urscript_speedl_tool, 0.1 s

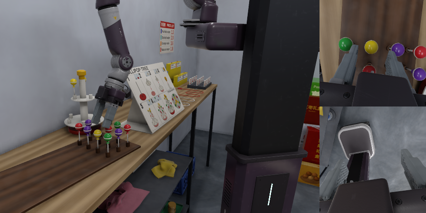R 502 78 1237, 0 100 0, 98 0 22, 94. L -196 286 764, -29 88 -37, -78 1 63, 50. Base. Camera 401, 1 28 96, 100 -3 0

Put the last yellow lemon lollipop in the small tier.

speedl(in_tool([0.000, 0.000, 0.000, 0.00, 0.00, 0.00]), a=5) # right
rq_move(0) # right
speedl(in_tool([-0.007, -0.005, 0.032, 0.00, 0.00, 0.00]), a=5) # left
rq_move(120) # left
set_base([0.000, 0.000, 0.00])
